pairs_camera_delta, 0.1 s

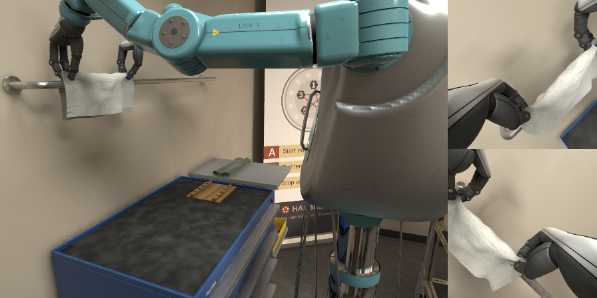R -296 -226 895, -32 88 35, -88 -41 23, 0, tips 15 40 123, 21 54 125, 4 54 124. L -380 -182 723, -5 96 27, 88 17 -44, 0, tips 15 -42 122, 21 -56 125, 4 -56 124. Base. Camera 1439, -1 -97 -24

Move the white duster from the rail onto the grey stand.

R: position x=+0 y=-1 z=+0 rotation rx=+0.0 ry=+0.0 rz=-0.1 grip=+1 thumb thumb_x=+1 thumb_y=+6 thumb_z=-2 index index_x=+0 index_y=-6 index_z=-2 middle middle_x=+0 middle_y=-2 middle_z=-1 | L: position x=+0 y=-2 z=+0 thumb thumb_x=+1 thumb_y=-5 thumb_z=-1 index index_x=+0 index_y=+5 index_z=-2 middle middle_x=+0 middle_y=+1 middle_z=+0 | base forward=+0 left=+0 turn_left=+0.0
